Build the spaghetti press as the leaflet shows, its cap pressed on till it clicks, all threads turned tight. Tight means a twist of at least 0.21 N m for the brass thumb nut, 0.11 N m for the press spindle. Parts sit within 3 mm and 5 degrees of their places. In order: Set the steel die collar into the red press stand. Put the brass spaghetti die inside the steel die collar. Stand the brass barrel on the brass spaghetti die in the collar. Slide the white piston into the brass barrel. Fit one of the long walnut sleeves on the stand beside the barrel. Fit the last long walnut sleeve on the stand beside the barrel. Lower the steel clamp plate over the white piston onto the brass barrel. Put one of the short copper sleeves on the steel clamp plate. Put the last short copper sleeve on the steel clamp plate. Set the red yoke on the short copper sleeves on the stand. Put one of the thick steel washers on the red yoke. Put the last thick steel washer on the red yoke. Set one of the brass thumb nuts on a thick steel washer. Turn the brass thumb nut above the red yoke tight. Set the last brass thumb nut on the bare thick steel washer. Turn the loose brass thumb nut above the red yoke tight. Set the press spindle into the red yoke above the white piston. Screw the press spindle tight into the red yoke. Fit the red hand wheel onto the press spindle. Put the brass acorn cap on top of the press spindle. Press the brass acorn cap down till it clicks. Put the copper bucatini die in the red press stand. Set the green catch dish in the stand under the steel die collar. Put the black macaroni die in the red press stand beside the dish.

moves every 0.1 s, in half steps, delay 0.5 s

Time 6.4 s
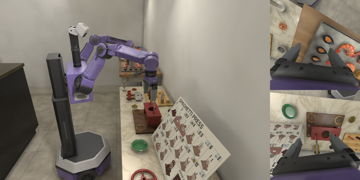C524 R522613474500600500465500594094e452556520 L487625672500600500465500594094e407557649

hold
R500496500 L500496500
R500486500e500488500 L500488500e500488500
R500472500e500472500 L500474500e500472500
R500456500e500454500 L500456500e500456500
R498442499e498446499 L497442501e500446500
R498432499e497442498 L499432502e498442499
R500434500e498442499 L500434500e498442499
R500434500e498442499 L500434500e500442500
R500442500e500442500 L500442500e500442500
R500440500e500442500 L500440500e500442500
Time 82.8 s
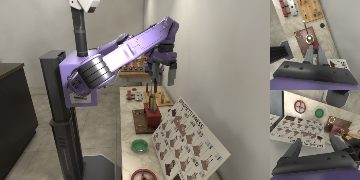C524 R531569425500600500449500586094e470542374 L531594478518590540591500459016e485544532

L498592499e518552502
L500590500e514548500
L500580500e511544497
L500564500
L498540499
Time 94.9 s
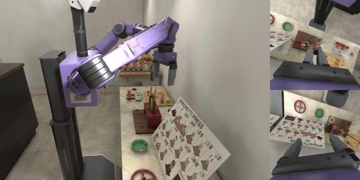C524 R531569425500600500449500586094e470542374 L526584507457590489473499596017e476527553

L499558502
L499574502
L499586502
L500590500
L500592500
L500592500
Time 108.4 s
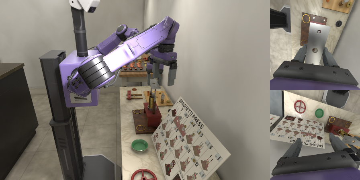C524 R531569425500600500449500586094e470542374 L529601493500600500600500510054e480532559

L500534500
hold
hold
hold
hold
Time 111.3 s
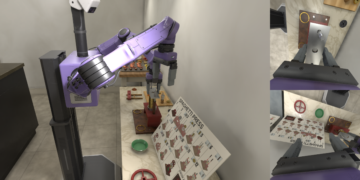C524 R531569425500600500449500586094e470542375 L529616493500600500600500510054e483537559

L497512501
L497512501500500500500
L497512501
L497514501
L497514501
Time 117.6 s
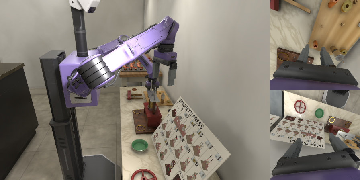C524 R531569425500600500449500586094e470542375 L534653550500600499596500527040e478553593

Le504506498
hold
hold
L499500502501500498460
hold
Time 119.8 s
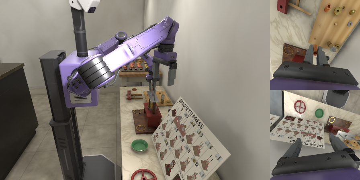C524 R531568425500600500449500586094e470542375 L534632548501600500596499527017e472544594

L525442369e535488402
L515442370e529490405
L503440370e521490407
L489438370e510484409
L476436372
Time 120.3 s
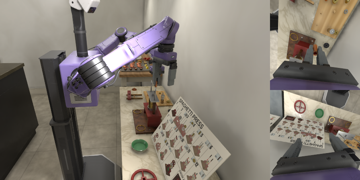C524 R531569425500600500449500586094e470542375 L540614528500600500596500527017e477536579

L464434376
L455434380
L451438389
L452446399
L463468423
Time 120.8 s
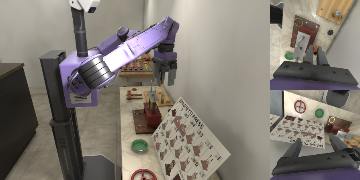C524 R531569425500600500449500586094e470542375 L541602503501600500596499527017e481534560

L476490447
L486506473
hold
L498504496
hold
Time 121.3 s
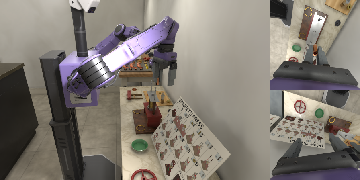C524 R531569425500600500449500586094e470542375 L532591481501600500596499527017e478529545

hold
hold
hold
hold
L499502502
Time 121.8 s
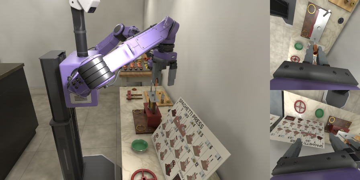C524 R531569425500600500449500586094e470542375 L530592477501600500596499527017e477530543

L499506502
L501510503e506506506
L501512503e507506507
L502512501
L500512500
L500510500
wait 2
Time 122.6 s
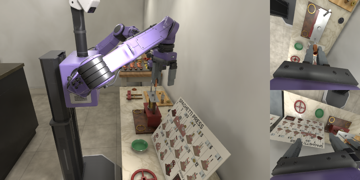C524 R531569425500600500449500586094e470542375 L530593478501600500596499527017e478530543

hold
hold
L497514501
L498530499
L500552500
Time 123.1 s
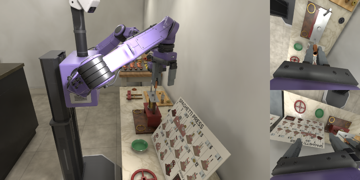C524 R531569425500600500449500586094e470542375 L531595478501600500596499527017e479531543

L500566500
L501578503
L499580502
L499570502e516524501
L500556500e514522500
L500534500
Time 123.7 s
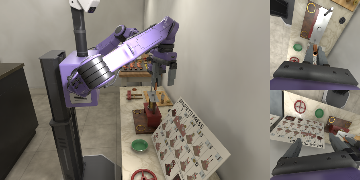C524 R531569425500600500449500586094e470542375 L531601478501600500596499527017e480532543

hold
hold
hold
hold
L499500502500500500511
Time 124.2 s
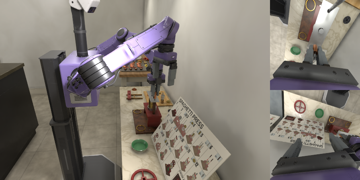C524 R531569425500600500449500586094e470542375 L531614478501600500596499527017e483537543

hold
hold
L500500500
L500492500
L500476500
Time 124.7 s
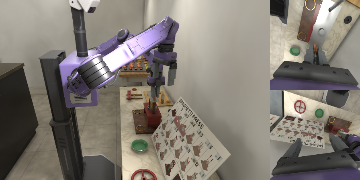C524 R531569425500600500449500586094e470542375 L531615478501600500596499527028e483537543

L500448500
L500416500
L500388504
L499372513e472462511
L497378538500494500500e472460530
L499404573500482500500e469460556
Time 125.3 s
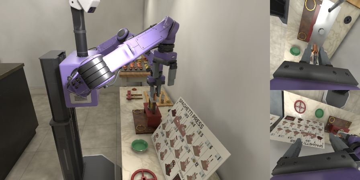C524 R531569425500600500449500586094e470542375 L531612478501600500596499527028e482536543

L500444606500472500503
L499484629500466500500
L500516639499464502500
L499534641501464503500e471490602
L500544639501464503500
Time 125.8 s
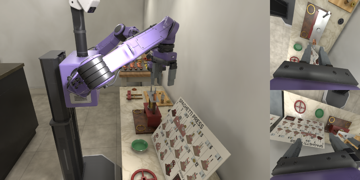C524 R531569425500600500449500586094e470542375 L530590482501600500596499529028e477528547

L500550637502466501500
L500556637502466501503
L499562634500466500500e472512582
L498570628500466500504e476520579
L500574625500466500500e479524574
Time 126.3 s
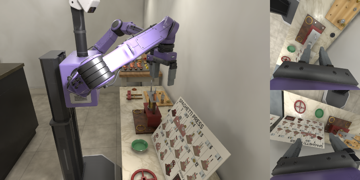C524 R531569425500600500449500586094e470542375 L531591508501600500586500551031e471524566

L500582620502464501505e483526565
L501586616502464501500e487530558
L498592612502464501500
L498596609500466500500
L499598608500466500500
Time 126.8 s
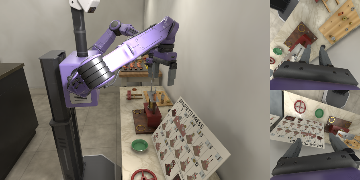C524 R531568425500600500449500586094e470542375 L531604534501600499572500570035e465526583

L500600606500468500503
L500600606500466500500
L500600606500466500500e502546539
L499596603500466500500e503548537
L500592599500468500500e503548533
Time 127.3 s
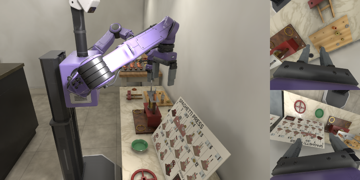C524 R531569425500600500449500586094e470542375 L531623558500600500551500586039e463533594

L498582582501474498500e507544523
L500568557503482499500e509536515
L500548531e510524506
L501528513
hold
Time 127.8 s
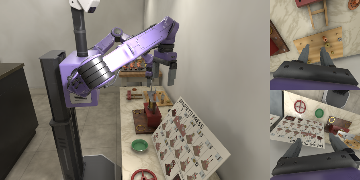C524 R531569425500600500449500586094e470542374 L531643579500600499530501595039e464541601

L500504500500500500500
hold
hold
hold
hold
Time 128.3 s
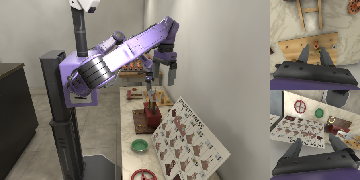C524 R531569425500600500449500586094e470542375 L531651584500600500525500597039e465546603

L500510504
L499522506
L499538509
L500548507
L501546503
L500538500
L500526500
L500514500
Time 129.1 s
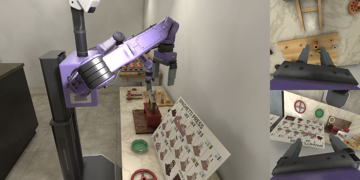C524 R531569425500600500449500586094e470542375 L530653585500600500525500597039e466548603

hold
hold
hold
L500500500500500500461
hold
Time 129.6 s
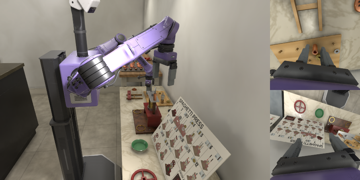C524 R531569425500600500449500586094e470542375 L531660585500600500525500597039e469551602

hold
hold
hold
hold
L500486500
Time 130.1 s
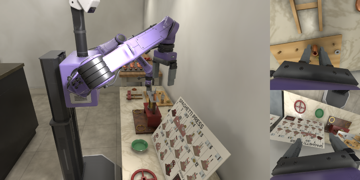C524 R531569425500600500449500586094e470542375 L531661585500600500525500597016e469551602

L500468500
L500438500e473472509
L498412499e463462510
L498388499e456454510
L498376496e452448505
L499370487e456446499
L499370471
L499378450500502500500
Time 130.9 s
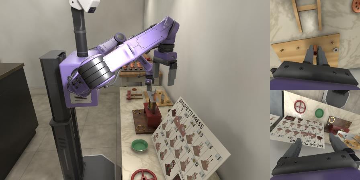C524 R531569425500600500449500586094e470542375 L531654586500600500525500597016e466548603

L496390427500504500500
L495408407500508500500
L494422393499508502500e504458455
L496434382499508502500e512462451
L495440379499508502500e517466447
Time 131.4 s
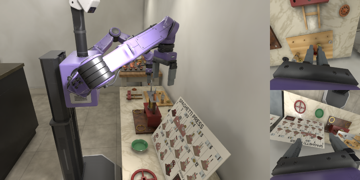C524 R531568425500600500449500586094e470542375 L530629582501600500525500597016e458537603

L496442377500508500500e517464442
L495444376500508500500e518466438
L495444376500508500500e517468435
L495444376500508500500e518472433
L495444376498508499500
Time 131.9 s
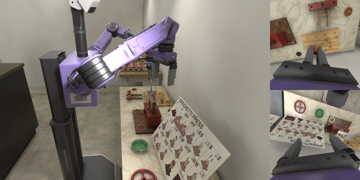C524 R531569425500600500449500586094e470542375 L530613562500600500530500595016e458528594

L495444376498508499500
L495444376497508501500
L495444379499508502500
L496448386500508500500
L495456398500506500500e515494434
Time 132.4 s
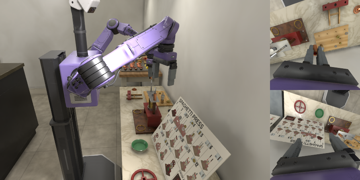C524 R531569425500600500449500586094e470542375 L529601535500600501535499594016e461522581

L497476422500506500500
L497496448
L498508473
hold
L500504496
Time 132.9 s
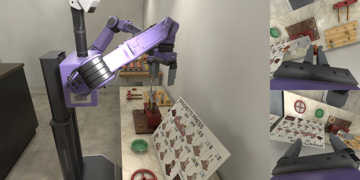C524 R531569425500600500449500586094e470542375 L528592514500600501540499592016e464518566

hold
hold
hold
hold
L499502502
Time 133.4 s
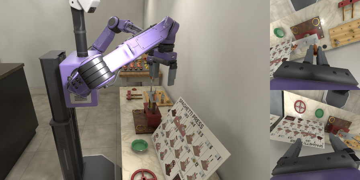C524 R531569425500600500449500586094e470542375 L528592507500600500541500591016e466519561

L499506502
L499510502
L499512502
L499514502
L499514502
hold
L498506499
hold
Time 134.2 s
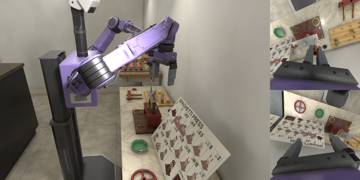C524 R531569425500600500449500586094e470542375 L528593507500600500541500591016e466519561

hold
L500500500
hold
L500502500
L500512500
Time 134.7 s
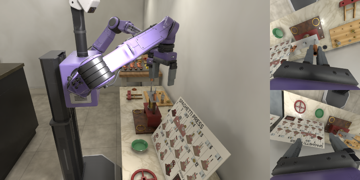C524 R531569425500600500449500586094e470542375 L527595507500600500541500591016e467519561

L500528500
L500548500
L500566500
L500576500
L499580502e526522500
L499570502
L499558502
L500534500
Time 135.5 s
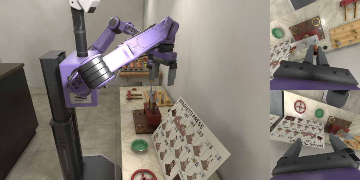C524 R531569425500600500449500586094e470542375 L528600507500600500541500591016e468521561

hold
hold
hold
hold
L500500500500500500512
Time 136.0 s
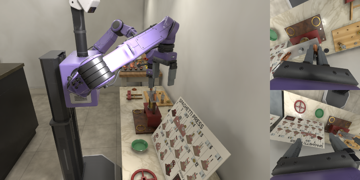C524 R531569425500600500449500586094e470542375 L528614507500600500541500591016e473524560

hold
hold
hold
L499492502
L499478502
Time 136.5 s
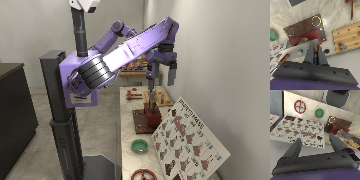C524 R531569425500600500449500586094e470542375 L527615507500600500541500591028e473524560

L494454501
L486428503
L462418512
L429428524e435458544
L399454536
L382478549
L386504561500508500503
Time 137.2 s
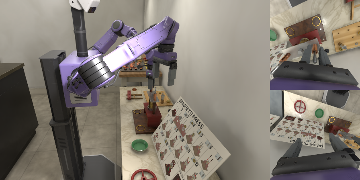C524 R531569425500600500449500586094e470542375 L527611508500600500541500591028e471522561

L398528576500520500500
L422552588499534502503e456518597
L446572598501544503500e477538601
L464584603501550503503e490552602
L473590603502552501500e492558596
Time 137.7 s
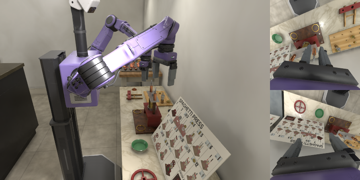C524 R531569425500600500449500586094e470542375 L510600514501600500542500591030e456514571

L476590603502552501500e488564594
L476590603502552501500
L477588604500552500505
L479590605500552500500
L479590605501552498503
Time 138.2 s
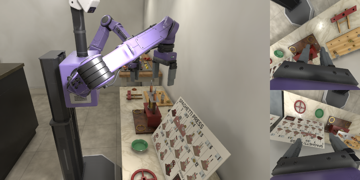C524 R531569425500600500449500586094e470542375 L499611531500600499562500578036e450521591

L477590604503552499500e451592578
L477590604503552499503
L477590604503552499500
L479588602503550499500
L480582596503546499500e429600545
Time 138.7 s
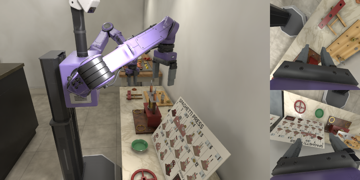C524 R531569425500600500449500586094e470542375 L495629551500600499585501552044e444536608

L483574579502538501500e442586532
L489562555502526501500e464564520
L494546529502514501503
L496528514
L500512504
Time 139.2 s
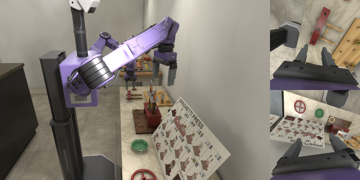C524 R531569425500600500449500586094e470542375 L490646571500600499598500520047e432555621

L501504503
hold
hold
hold
hold
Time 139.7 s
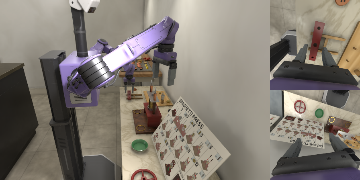C524 R531569425500600500449500586094e470542375 L489656580500600500600500505050e428564624

L500514504
L498530511
L498542511
L499544506
L499534502
L500522500
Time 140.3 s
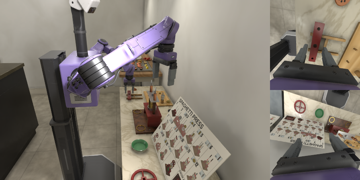C524 R531569425500600500449500586094e470542375 L489657580500600500600500505050e428564624

hold
hold
hold
L500500500500500500460
L500500500500500500460
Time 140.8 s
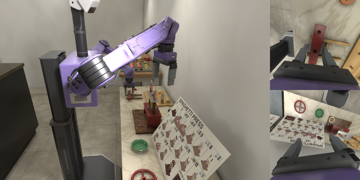C524 R531569425500600500449500586094e470542375 L488664581499600500600501505050e431565624

L500500500500500500464
hold
hold
hold
L500484500e483510504
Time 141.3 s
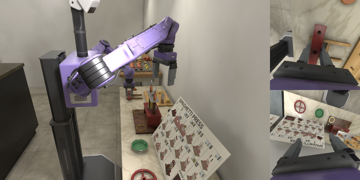C524 R531569425500600500449500586094e470542375 L488665581500600500600500505029e431565624

L499464497e471510505
L506432487
L511406474
L522390453
L531382432
L538384417500498500500e561402463
L541388408e567402453
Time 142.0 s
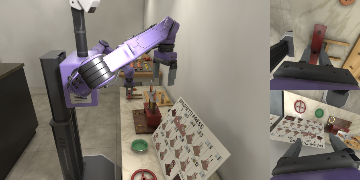C524 R531568425500600500449500586094e470542375 L489659581500600500600500505030e428567624

L541390405e564408446
L542392403e562410439
L540392402e556416433
L543394402498498499500e551422430
L544396400e548428424
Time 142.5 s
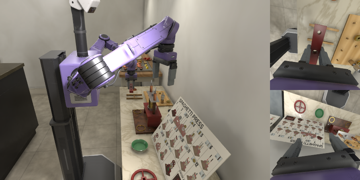C524 R531569425500600500449500586094e470542375 L494640569500600500600500506030e436550619

L545398398e547434421
L546404392e549440415
L548410389498498499500e552448410
L550418385e553456404
L551424381e554464399
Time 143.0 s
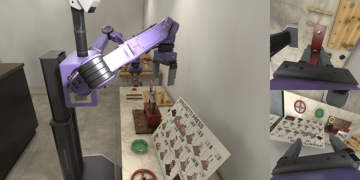C524 R531569425500600500449500586094e470542375 L502619551500600500600500507030e447534606

L553432377e556472396
L553440373498498499500e556480391
L556446372e557488387
L556450372e553498385
L554456376e549506387
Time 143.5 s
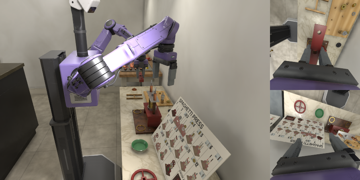C524 R531569425500600500449500586094e470542375 L512603530500600500600500508030e457523589

L550466385e545514394
L539486407498498499500
L528510433
L517526458
L509532478
